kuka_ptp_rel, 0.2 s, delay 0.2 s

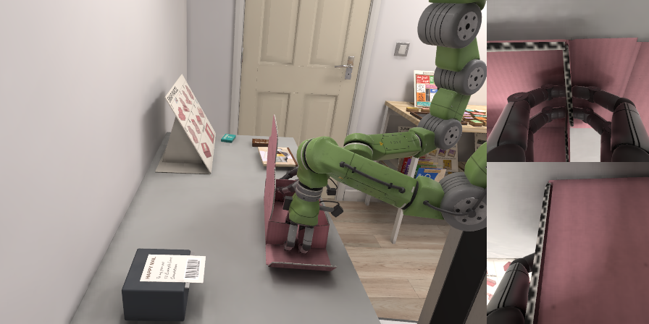R joints -26 -37 31 97 136 56 112, 471 -107 34, 77 -3 -63, 0 100 -4, 6, tips 18 -14 145, 18 8 142, -18 6 142, -18 -14 145. L joints -14 -5 15 95 136 123 59, 451 112 0, 11 -1 -99, 2 100 -1, 0, tips 18 11 128, 18 -5 128, -18 -7 130, -18 8 131. Torso joints 743. Base. Camera 563 852 543, 3 -92 -40, -100 -6 6

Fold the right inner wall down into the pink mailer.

R: PTP_REL {A1 0.91, A2 -0.53, A3 0.47, A4 0.76, A5 2.45, A6 -0.16, A7 -1.03}
R: GRIP(0.0)
R: SET_index({index_x 0.0, index_y -1.2, index_z -0.7})
L: PTP_REL {A1 -0.01, A2 -0.02, A3 -0.02, A4 0.01, A5 0.02, A6 -0.05, A7 0.04}
